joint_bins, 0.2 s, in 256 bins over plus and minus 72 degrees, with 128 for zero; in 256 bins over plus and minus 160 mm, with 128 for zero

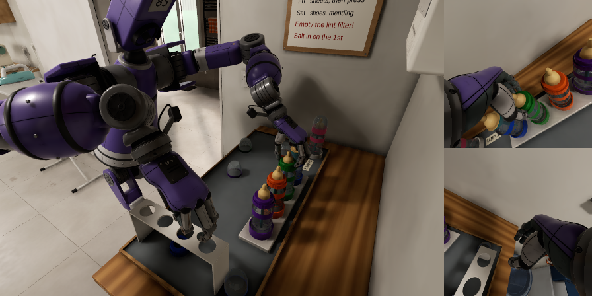R joints 127 68 -98 107 71 -72 52, 527 -316 1142, 1 0 -100, 99 -17 0, 42, tips 15 18 124, 24 75 125, 7 75 125, -10 40 66. L joints 123 34 -113 100 63 -59 74, 571 94 1048, 0 0 -100, -100 5 0, 44, tips 15 -17 124, 24 -76 125, 6 -77 125, -11 -43 56. Torso joints 487. Base. Camera 733 -527 1477, -47 71 -53, 84 54 -2

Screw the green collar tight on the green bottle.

128 128 128 128 128 128 128 111 128 128 128 128 128 128 128 128 128 128 128 128 128 133 126 123 147 148 82 78 128 128 128 128 128 128 128 128 128 128 128 128 128 128 128 128
